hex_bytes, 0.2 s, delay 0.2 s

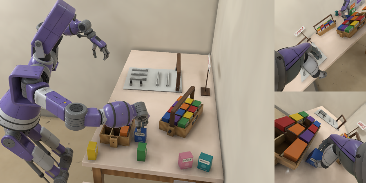R 15 991 1216, 0 100 0, 19 0 98, 36, tips 15 20 124, 24 71 125, 6 71 125, -10 41 63. L -244 841 1780, 0 100 0, -94 0 35, 54, tips 15 -12 124, 24 -81 125, 6 -81 125, -10 -40 66. Base. Camera 1064, 0 53 85, 100 0 0

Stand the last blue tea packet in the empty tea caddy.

8028796A67FE7F49E1C9380180E7F78008008008008008008008077DD800800800800800800701800800800800800800800800800800800800800800800
